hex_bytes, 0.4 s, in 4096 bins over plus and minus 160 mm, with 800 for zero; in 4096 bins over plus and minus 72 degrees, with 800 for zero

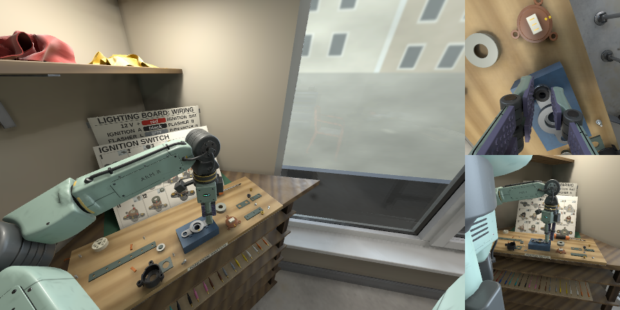R -75 402 349, 0 100 -1, 17 -1 -99, 19. Base. Camera 484, 0 47 88, 100 0 0

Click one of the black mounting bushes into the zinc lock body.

80F7FF836800800800FFA800800800
